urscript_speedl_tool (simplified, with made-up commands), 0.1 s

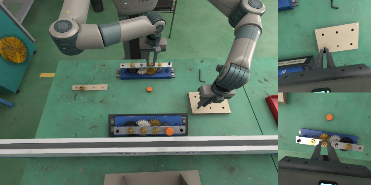R 61 631 501, 0 100 0, -100 0 -1, 25. L 315 649 250, -1 100 -1, 100 1 1, 13. Base. Camera 736, -1 90 44, 100 1 0

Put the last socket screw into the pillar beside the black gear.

right: speedl(in_tool([0.000, 0.000, 0.026, 0.00, 0.00, 0.00]), a=5)
right: rq_move(253)
left: speedl(in_tool([0.000, 0.000, 0.000, 0.00, 0.00, 0.00]), a=5)
left: rq_move(255)
set_base([0.000, 0.000, 0.00])
